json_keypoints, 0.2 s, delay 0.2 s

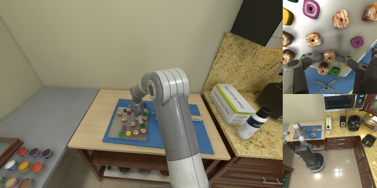R 627 162 30, 8 2 -100, 95 31 9, 32, tips 0 -30 158, 30 125 157, 0 26 161, -30 119 162. Base. Head -2 39. Camera 26 154 754, 78 -3 -63, -4 -100 0
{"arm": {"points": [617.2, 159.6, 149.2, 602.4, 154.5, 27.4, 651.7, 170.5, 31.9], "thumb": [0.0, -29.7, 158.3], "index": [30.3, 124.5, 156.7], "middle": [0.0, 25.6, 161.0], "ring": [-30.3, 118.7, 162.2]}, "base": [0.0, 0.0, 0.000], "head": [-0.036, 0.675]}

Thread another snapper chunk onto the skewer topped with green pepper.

{"arm": {"points": [617.3, 159.6, 151.3, 610.1, 157.0, 30.2, 644.2, 168.1, 33.3], "thumb": [0.0, -26.8, 156.5], "index": [30.3, 117.1, 163.1], "middle": [0.0, 22.1, 158.4], "ring": [-30.3, 115.9, 164.4]}, "base": [0.2, 0.0, 0.000]}
